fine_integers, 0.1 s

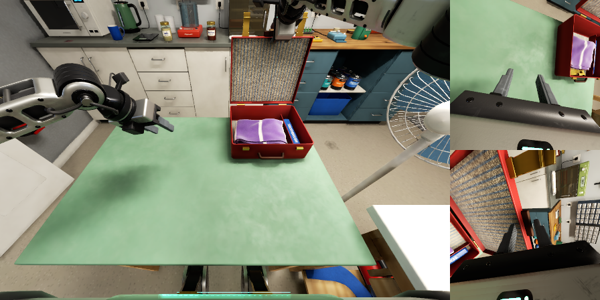R 761 -170 341, 83 0 -56, 56 0 83, 36. L 472 193 161, 45 -31 -84, -14 -95 27, 48. Base. Head 0 49. Camera 118 0 463, 66 0 -75, 0 -100 0
76066,-16961,34062,16281,16356,8704,3645,47231,19270,16078,27539,-1095,6885,4795,0,0,0,-12,8486

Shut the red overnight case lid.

76578,-16974,33696,16277,16345,8706,3645,47244,19276,16065,27537,-1096,6884,4795,-20,0,0,-8,8485
